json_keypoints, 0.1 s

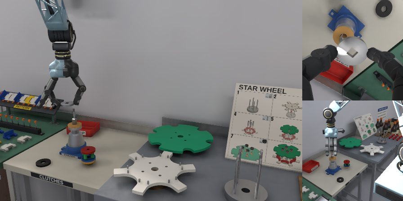R 647 50 243, 0 0 -100, -63 78 0, 48, tips 0 -38 176, 30 105 172, 0 34 178, -30 97 176. Base. Camera -260 -703 595, 88 37 -29, 39 -92 1
{"arm": {"points": [647.5, 50.5, 362.9, 668.8, 23.8, 242.9, 625.6, 76.7, 242.9], "thumb": [0.0, -37.5, 175.5], "index": [30.3, 105.3, 172.1], "middle": [0.0, 34.1, 177.8], "ring": [-30.3, 97.1, 175.8]}, "base": [0.0, 0.0, 0.000]}

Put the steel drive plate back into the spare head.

{"arm": {"points": [669.4, 40.3, 355.9, 686.4, 18.9, 236.1, 652.8, 60.3, 235.8], "thumb": [0.0, -27.8, 173.5], "index": [30.3, 108.5, 169.9], "middle": [0.0, 19.1, 173.8], "ring": [-30.3, 97.5, 175.6]}, "base": [-0.2, 0.0, 0.000]}
